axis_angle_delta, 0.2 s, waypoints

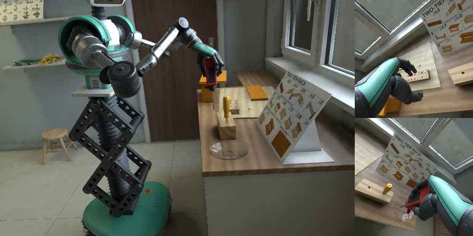R 509 -140 1062, 3 2 -100, 100 -6 3, 24, tips -3 28 121, 21 57 123, 6 77 125, -13 80 121, -27 73 109. L 525 147 1001, 2 1 -100, -96 -27 -3, 52, tips 15 -13 124, 24 -81 125, 6 -80 125, -10 -40 66, -21 -39 60. Base. Camera 511 -1233 1291, -13 92 -36, 99 11 -9

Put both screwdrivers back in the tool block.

right position: 0.1 5.5 -0.8; rotation: 0.56 0.83 -0.05 0.5; gripper: 0.9; thumb: 1.3 3.9 -1.6; index: -0.1 -0.2 -0.1; middle: -0.1 -2.7 -1.1; ring: 0.1 -0.9 -0.2; little: 1.1 0.4 -0.2
left position: -1.6 6.1 0.6; rotation: -0.11 0.82 0.56 0.8; gripper: 5.2; thumb: 0.0 0.0 0.0; index: 0.0 -0.1 0.0; ring: 0.0 -0.1 -0.1; little: 0.0 0.0 0.0
base: 0.0 0.0 0.0
